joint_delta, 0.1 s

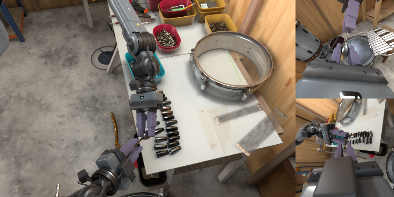R joints 57 51 -78 105 -24 12 104, 509 -41 312, 23 89 -40, 60 -45 -66, 16. L joints 60 46 -85 99 -19 13 -155, 526 22 284, 23 -89 -40, -87 0 -50, 26. Torso joints 664. Base. Camera 613 -285 939, -14 54 -83, 97 25 0

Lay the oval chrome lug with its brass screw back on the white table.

R537506446505535500248500 L500500500501500500500474 B500500500
